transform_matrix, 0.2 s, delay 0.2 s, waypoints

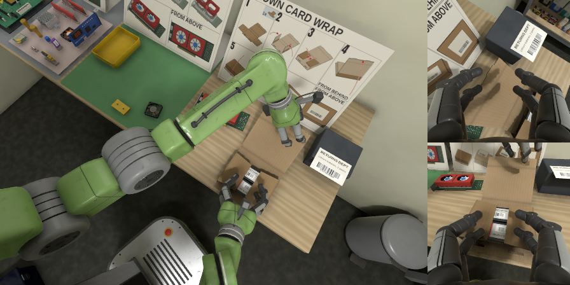R 470 16 56, 77 38 -52, 45 -90 0, 56, tips 18 -36 147, 18 36 146, -18 36 146, -18 -35 147. L 674 42 116, 30 -43 -85, -71 -70 10, 55, tips 18 35 146, 18 -36 146, -18 -39 147, -18 36 147. Base. Camera 318 0 717, 24 25 -94, 76 -65 2
right matrix: 0.460 0.446 0.768 0.470 0.231 -0.895 0.381 0.016 0.857 0.002 -0.515 0.056; gripper: 0.056; thumb: 0.018 -0.036 0.147; index: 0.018 0.036 0.146; middle: -0.018 0.036 0.146; ring: -0.018 -0.035 0.147
left matrix: 0.633 -0.712 0.303 0.674 -0.573 -0.695 -0.434 0.042 0.520 0.101 -0.848 0.116; gripper: 0.055; thumb: 0.018 0.035 0.146; index: 0.018 -0.036 0.146; middle: -0.018 -0.039 0.147; ring: -0.018 0.036 0.147
base: 0.000 0.000 0.000

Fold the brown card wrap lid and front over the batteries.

right matrix: 0.477 0.452 0.754 0.470 0.237 -0.892 0.385 0.015 0.846 -0.005 -0.532 0.045; index: 0.018 0.035 0.146; middle: -0.018 0.043 0.148; ring: -0.018 -0.039 0.148
left matrix: 0.649 -0.705 0.285 0.665 -0.566 -0.698 -0.438 0.039 0.508 0.122 -0.853 0.118; thumb: 0.018 0.034 0.147; middle: -0.018 -0.015 0.142; ring: -0.018 0.036 0.146
base: -0.001 0.000 0.000
